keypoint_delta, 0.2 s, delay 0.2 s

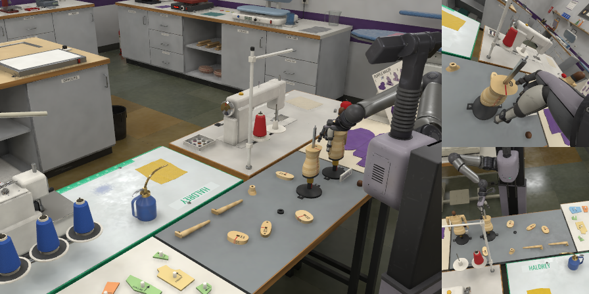R 411 793 1684, -27 96 -5, -22 -1 98, 52, tips 13 -5 105, 12 84 105, 5 37 62, -9 34 56. Base. Camera 1795, 0 43 90, 100 0 0

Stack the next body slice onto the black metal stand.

R494524440485503525535503518t500500500i500500500m500500500r500500500 B500500500
